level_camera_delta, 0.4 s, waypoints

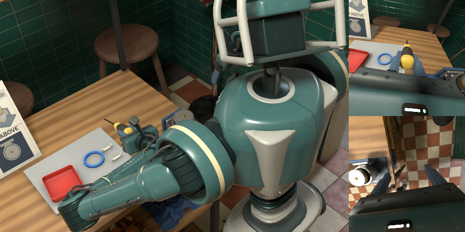R 129 978 1238, -20 96 19, 70 0 72, 90. L -207 1009 998, -56 36 75, 81 7 58, 29. Base. Camera 1172, -3 69 72, 100 5 0

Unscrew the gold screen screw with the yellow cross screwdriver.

R500500500 L563384530454519482471 B500500500
